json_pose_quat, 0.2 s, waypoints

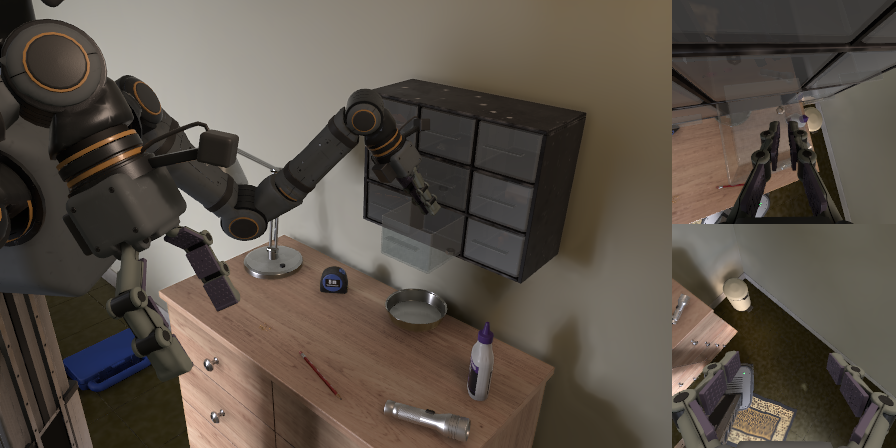R 386 -330 560, 47 -17 -86, -3 -98 18, 106. L 600 324 385, 54 15 -83, 62 -74 28, 11. Camera 527 -687 850, -9 89 -45, 99 10 0
{"right": {"position": [0.386, -0.330, 0.560], "rotation": [0.091, 0.966, 0.010, 0.243], "gripper": 0.106}, "left": {"position": [0.600, 0.324, 0.385], "rotation": [0.036, 0.885, 0.360, 0.293], "gripper": 0.011}}

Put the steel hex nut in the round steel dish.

{"right": {"rotation": [0.091, 0.965, 0.010, 0.244]}, "left": {"position": [0.603, 0.325, 0.380], "rotation": [0.032, 0.882, 0.363, 0.298]}}
